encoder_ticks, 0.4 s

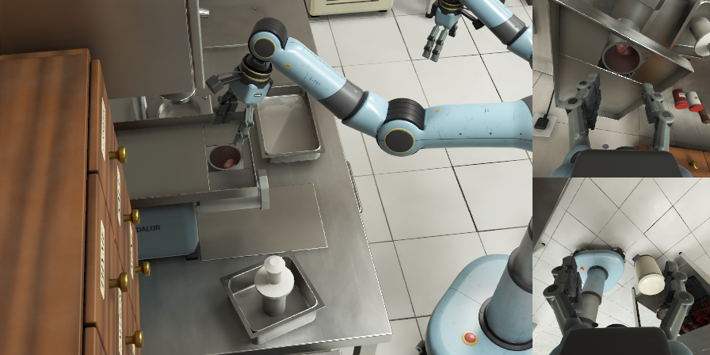R joints 30 0 86 0 -115 0, 516 -241 928, 0 0 -100, 0 -100 0, 104. L joints 68 26 54 -5 -107 -135, 624 563 1183, 17 34 -93, -93 36 -4, 57. Torso joints 534. Camera -98 1392 2333, 39 -51 -76, -79 -61 1
2385,2048,3030,2048,737,2048,104,2824,2346,2666,1994,835,506,57,534

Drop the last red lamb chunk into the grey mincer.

2385,2048,3031,2048,737,2048,104,2643,2353,3041,1974,788,553,57,534
